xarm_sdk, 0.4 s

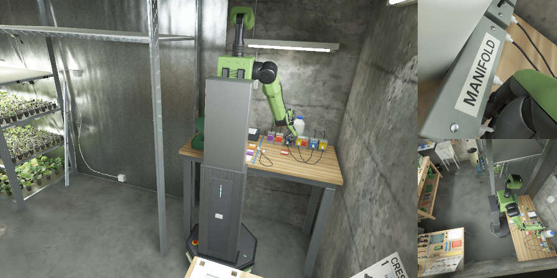R 451 -360 927, -2 32 -95, -24 -92 -31, 7, tips 10 37 124, 25 56 127, 4 60 127, -10 43 56. Base. Camera -1386 -259 1688, 88 25 -40, 29 -96 4
arm.set_servo_cartesian([450.9, -359.8, 927.4, -161.8, 5.5, -12.9])
arm.set_gripper_position(60)
arm.move_thumb(9.6, 36.5, 123.6)
arm.move_index(25.0, 56.5, 126.5)
arm.move_middle(4.2, 60.1, 126.8)
arm.move_ring(-10.0, 43.0, 55.7)
base.move(0.0, 0.0, 0.0)

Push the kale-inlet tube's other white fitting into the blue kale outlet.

arm.set_servo_cartesian([467.1, -357.0, 935.4, -161.2, 3.0, -12.6])
arm.set_gripper_position(1)
arm.move_thumb(22.2, 82.9, 95.1)
arm.move_index(16.8, 28.7, 111.6)
arm.move_middle(4.2, 32.9, 110.7)
arm.move_ring(-10.0, 43.1, 55.7)
